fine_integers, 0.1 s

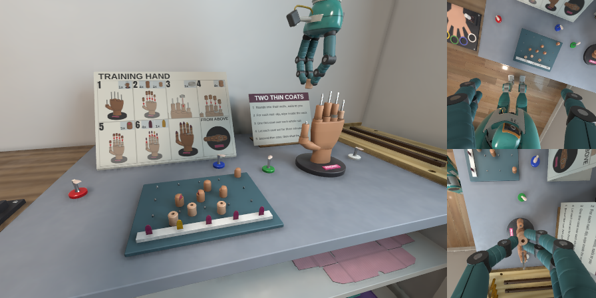R 523 -462 252, 5 0 -100, 97 -24 5, 7, tips 0 -13 145, 12 12 147, -12 10 147. L 435 -66 406, 0 0 -100, 0 -100 0, 126, tips 0 75 145, 12 -74 147, -12 -74 147. Base. Head -28 22. Camera 189 -44 265, 82 -44 -38, -47 -88 0
52257,-46178,25183,24442,19187,601,681,0,-1290,14518,1151,1220,14658,-1152,982,14656,43475,-6630,40647,-31413,-10,-38,12610,0,7514,14544,1152,-7404,14655,-1151,-7405,14655,0,0,0,-4886,3846

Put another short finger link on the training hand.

51086,-50794,26141,24291,19258,478,0,0,-626,14275,1151,566,14401,-1151,423,14447,43474,-6634,40583,-31409,-4,-33,12610,0,7514,14544,1152,-7404,14655,-1151,-7405,14655,8,7,0,-4905,3833
